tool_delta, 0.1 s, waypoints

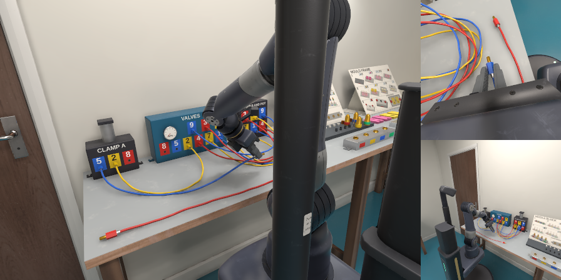R 132 318 742, 55 77 32, 49 0 -87, 15. Base. Camera 398, -2 33 94, 100 7 0

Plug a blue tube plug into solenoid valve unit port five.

R507469453519500477485 B500500500
